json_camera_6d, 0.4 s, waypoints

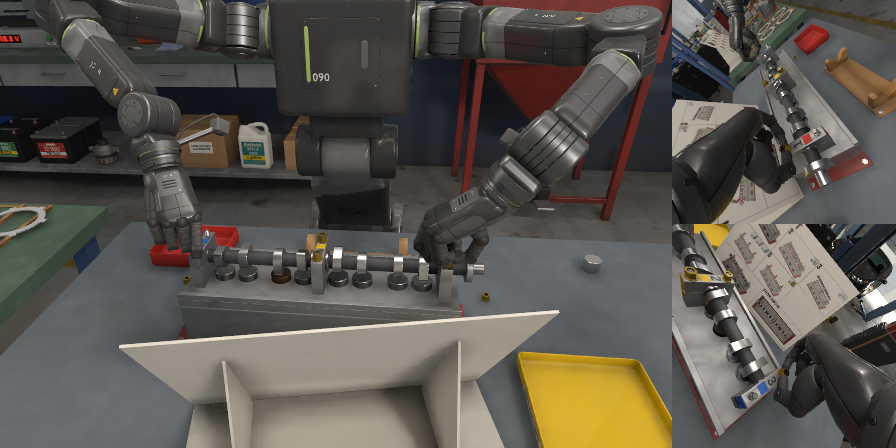R -225 47 767, 2 86 51, 41 45 -79, 2, tips 17 34 106, 18 58 108, 6 45 63, -10 42 56, -22 42 51. L 164 64 720, 3 86 51, 99 3 -10, 2, tips 20 -34 106, 21 -57 109, 7 -45 62, -10 -43 56, -22 -42 51. Base. Camera 582, -2 -86 -50
{"right": {"position": [-0.225, 0.047, 0.767], "rotation": [0.911, -0.228, 0.344, 0.412, 0.454, -0.790], "gripper": 0.002, "thumb": [0.017, 0.034, 0.106], "index": [0.018, 0.058, 0.108], "middle": [0.006, 0.045, 0.063], "ring": [-0.010, 0.042, 0.056], "little": [-0.022, 0.042, 0.051]}, "left": {"position": [0.164, 0.064, 0.720], "rotation": [0.098, -0.511, 0.854, 0.995, 0.026, -0.099], "gripper": 0.002, "thumb": [0.020, -0.034, 0.106], "index": [0.021, -0.057, 0.109], "middle": [0.007, -0.045, 0.062], "ring": [-0.010, -0.043, 0.056], "little": [-0.022, -0.042, 0.051]}, "base": [0.000, 0.000, 0.000]}

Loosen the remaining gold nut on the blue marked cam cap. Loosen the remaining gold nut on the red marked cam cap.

{"right": {"position": [-0.224, 0.048, 0.766], "rotation": [0.694, -0.375, 0.615, 0.720, 0.335, -0.608], "gripper": 0.000, "thumb": [0.019, 0.044, 0.101], "index": [0.020, 0.047, 0.102], "middle": [0.006, 0.045, 0.062], "ring": [-0.011, 0.043, 0.055], "little": [-0.021, 0.042, 0.051]}, "left": {"position": [0.165, 0.064, 0.720], "rotation": [-0.287, -0.478, 0.830, 0.957, -0.166, 0.236], "gripper": 0.000, "thumb": [0.021, -0.044, 0.100], "index": [0.021, -0.046, 0.102], "middle": [0.007, -0.045, 0.062], "ring": [-0.011, -0.042, 0.056], "little": [-0.022, -0.042, 0.051]}, "base": [0.000, 0.000, 0.000]}
